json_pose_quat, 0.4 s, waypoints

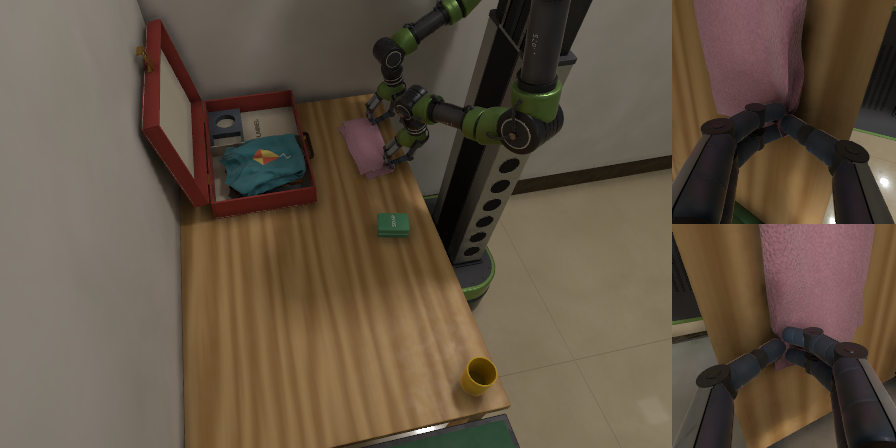R 208 -184 21, 41 7 -91, 91 0 41, 0, tips 0 -8 142, 12 7 144, -12 8 145. L 208 15 22, 41 -7 -91, -91 0 -41, 0, tips 0 5 142, 12 -7 145, -12 -7 145. Base. Camera 591 953 1050, -13 -58 -80, -98 21 1
{"right": {"position": [0.208, -0.184, 0.021], "rotation": [0.123, 0.687, 0.695, 0.172], "gripper": 0.000, "thumb": [0.000, -0.008, 0.142], "index": [0.012, 0.007, 0.144], "middle": [-0.012, 0.008, 0.145]}, "left": {"position": [0.208, 0.015, 0.022], "rotation": [0.124, -0.684, 0.697, -0.174], "gripper": 0.000, "thumb": [0.000, 0.005, 0.142], "index": [0.012, -0.007, 0.145], "middle": [-0.012, -0.007, 0.145]}, "base": [0.000, 0.000, 0.000]}

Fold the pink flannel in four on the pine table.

{"right": {"position": [0.208, -0.185, 0.020], "rotation": [0.117, 0.661, 0.720, 0.177], "thumb": [0.000, 0.016, 0.127], "index": [0.012, -0.012, 0.134], "middle": [-0.012, -0.010, 0.135]}, "left": {"position": [0.192, 0.015, 0.021], "rotation": [0.130, -0.709, 0.673, -0.168], "thumb": [0.000, -0.016, 0.128], "index": [0.012, 0.013, 0.135], "middle": [-0.012, 0.013, 0.134]}}
